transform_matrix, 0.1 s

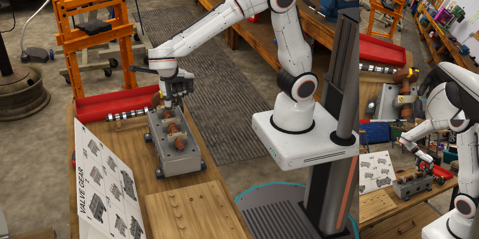R 512 -92 153, 1 0 -100, -50 -86 0, 2, tips 25 50 155, 25 84 157, 9 62 105, -14 57 94, -30 56 84. Base. Camera 758 1172 958, -17 -81 -56, -97 24 -5
matrix: 0.863 -0.504 0.015 0.512 -0.504 -0.864 -0.004 -0.092 0.015 -0.004 -1.000 0.153; gripper: 0.002; thumb: 0.025 0.050 0.155; index: 0.025 0.084 0.157; middle: 0.009 0.062 0.105; ring: -0.014 0.057 0.094; little: -0.030 0.056 0.084
base: 0.000 0.000 0.000

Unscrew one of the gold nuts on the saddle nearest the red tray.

matrix: 0.553 -0.833 -0.001 0.514 -0.833 -0.553 0.004 -0.091 -0.004 -0.002 -1.000 0.152; thumb: 0.025 0.049 0.155; index: 0.026 0.083 0.157
